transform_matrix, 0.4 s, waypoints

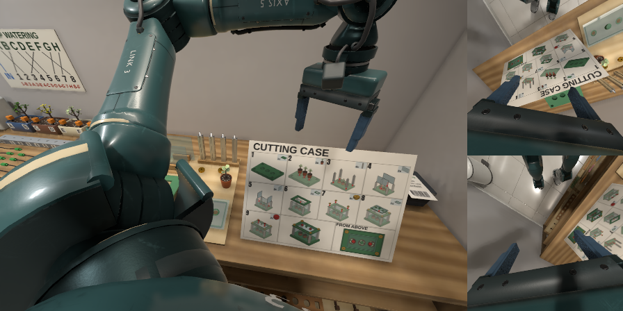R 329 -125 383, 0 0 -100, 0 100 0, 110. L 412 203 352, 7 -3 -100, -8 100 -3, 97. Base. Head 53 38. Camera 82 69 539, 47 62 -62, 80 -61 0
right matrix: -1.000 0.000 0.000 0.329 0.000 1.000 0.001 -0.125 0.000 0.001 -1.000 0.383; gripper: 0.110
left matrix: -0.994 -0.081 0.071 0.412 -0.083 0.996 -0.026 0.203 -0.068 -0.032 -0.997 0.352; gripper: 0.097
base: 0.000 0.000 0.000
head: 0.920 0.671

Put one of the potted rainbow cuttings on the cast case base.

right matrix: -1.000 0.000 0.000 0.329 0.000 1.000 0.000 -0.126 0.000 0.000 -1.000 0.383
left matrix: -0.891 -0.371 0.260 0.461 -0.385 0.923 -0.004 0.341 -0.239 -0.103 -0.965 0.323; gripper: 0.066
